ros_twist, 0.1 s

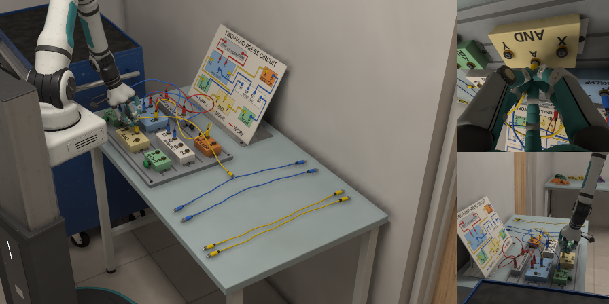R 447 161 97, 21 -32 -93, 96 23 13, 7, tips 0 -12 147, 11 -4 147, 8 10 148, -6 8 147, -9 -3 147. Base. Camera -770 -1561 1346, 58 59 -55, 71 -70 0

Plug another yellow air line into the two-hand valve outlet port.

twist: {linear: {x: 0.000, y: 0.000, z: 0.000}, angular: {x: 0.00, y: 0.00, z: 0.00}}
gripper: {position: 0.005}
thumb: {thumb_x: 0.000, thumb_y: -0.024, thumb_z: 0.002}
index: {index_x: 0.015, index_y: -0.001, index_z: -0.001}
middle: {middle_x: 0.004, middle_y: 0.013, middle_z: 0.000}
ring: {ring_x: -0.010, ring_y: 0.020, ring_z: 0.000}
little: {little_x: -0.017, little_y: -0.011, little_z: 0.000}
cmd_vel: {linear: {x: 0.000, y: 0.000}, angular: {z: 0.00}}
